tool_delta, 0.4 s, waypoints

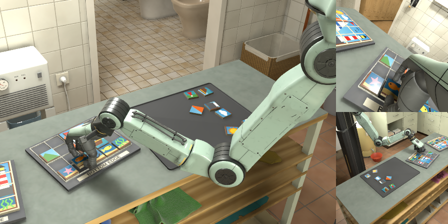R -242 857 954, -8 99 -9, -71 0 70, 26, tips 22 26 129, 22 86 131, 8 54 76, -14 52 67. Base. Camera 891, 2 57 82, 100 -4 0

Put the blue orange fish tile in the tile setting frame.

R499499508500500499485t500508498i501491497m500499501r500500500 B500500500
